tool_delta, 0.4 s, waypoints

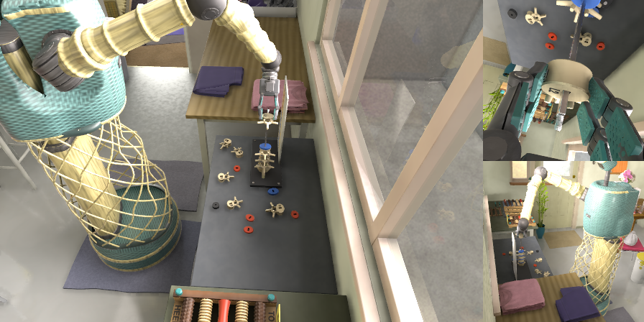R 113 807 1036, -4 76 -65, 100 0 -6, 46. Base. Camera 1171, 0 72 69, 100 0 0

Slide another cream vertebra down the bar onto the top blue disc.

R551500560500501500495 B500500500
